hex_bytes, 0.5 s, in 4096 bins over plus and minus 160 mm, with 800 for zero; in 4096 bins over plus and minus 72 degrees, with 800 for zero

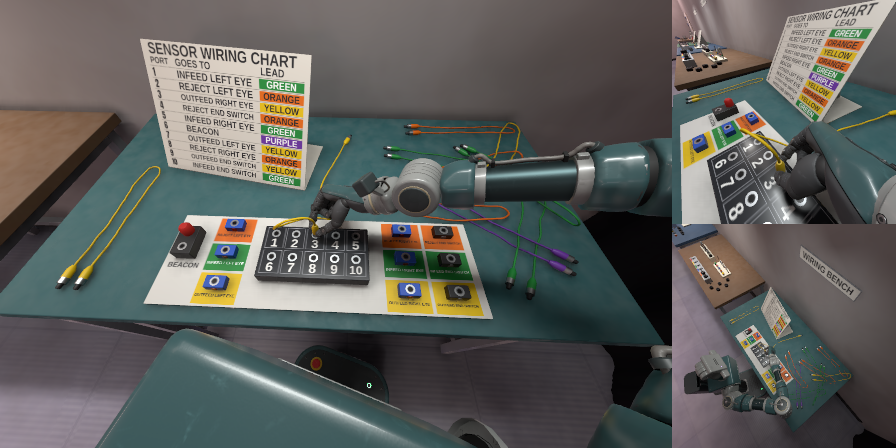R -43 403 258, -54 77 -34, -54 0 84, 2, tips 12 35 124, 17 57 125, 6 45 62, -10 43 55, -22 42 51. Base. Head 19 56. Camera 467, 0 83 55, 100 0 0

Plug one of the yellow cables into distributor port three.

7F1807812800800800FB47CB6648B87BA9958D4800800800800800800800800800800800800800800
